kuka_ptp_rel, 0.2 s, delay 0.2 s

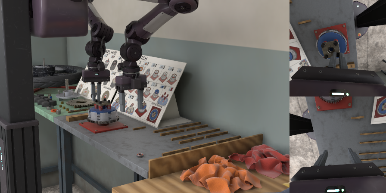R joints 82 36 -121 123 -62 -24 83, 288 -126 130, 0 0 -100, 100 0 0, 66. L joints 82 34 -124 124 -61 -26 -111, 268 126 121, -1 0 -100, -96 29 1, 10. Torso joints 880. Base. Camera -521 -1466 508, 53 82 -21, 84 -54 0

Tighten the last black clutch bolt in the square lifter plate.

R: PTP_REL {A1 0.00, A2 -0.03, A3 0.00, A4 0.02, A5 -0.02, A6 -0.02, A7 0.05}
L: PTP_REL {A1 0.65, A2 0.01, A3 -0.91, A4 0.33, A5 1.17, A6 -0.15, A7 -7.39}
L: GRIP(0.0)
